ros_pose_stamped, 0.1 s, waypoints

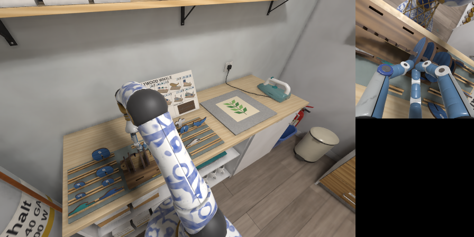R 475 47 149, -42 -1 -91, 0 100 -1, 1, tips 0 -10 146, 5 6 144, -5 6 145. Base. Camera 12 110 731, 64 -36 -68, -50 -87 0
pose: {position: {x: 0.4754, y: 0.0465, z: 0.1493}, orientation: {x: 0.002, y: -0.977, z: 0.004, w: 0.214}}
gripper: {position: 0.0014}
thumb: {thumb_x: 0.0000, thumb_y: -0.0102, thumb_z: 0.1462}
index: {index_x: 0.0051, index_y: 0.0061, index_z: 0.1444}
middle: {middle_x: -0.0053, middle_y: 0.0061, middle_z: 0.1450}
base: {forward: 0.0000, left: 0.0000, turn_left: 0.000}

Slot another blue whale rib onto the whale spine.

pose: {position: {x: 0.4755, y: 0.0465, z: 0.1501}, orientation: {x: 0.002, y: -0.977, z: 0.003, w: 0.213}}
gripper: {position: 0.0000}
thumb: {thumb_x: 0.0000, thumb_y: -0.0102, thumb_z: 0.1455}
index: {index_x: 0.0049, index_y: 0.0059, index_z: 0.1442}
middle: {middle_x: -0.0050, middle_y: 0.0059, middle_z: 0.1448}
base: {forward: 0.0003, left: 0.0000, turn_left: -0.001}
